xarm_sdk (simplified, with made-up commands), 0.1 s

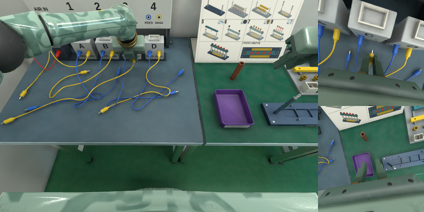R 466 -345 211, 34 0 -94, 0 -100 0, 26. L 655 108 63, 32 1 -95, 1 -100 0, 12. Base. Head 0 59. Camera 154 0 507, 51 0 -86, 0 -100 0
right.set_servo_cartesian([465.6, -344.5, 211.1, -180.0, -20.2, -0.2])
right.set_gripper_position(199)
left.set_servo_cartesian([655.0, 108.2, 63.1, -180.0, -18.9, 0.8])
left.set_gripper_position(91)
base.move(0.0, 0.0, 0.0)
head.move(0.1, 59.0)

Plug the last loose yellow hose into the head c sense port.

right.set_servo_cartesian([465.5, -344.1, 211.3, -179.9, -20.2, -0.2])
left.set_servo_cartesian([664.5, 106.2, 57.4, -180.1, -19.5, -0.3])
left.set_gripper_position(0)
base.move(0.0, -0.1, 0.0)
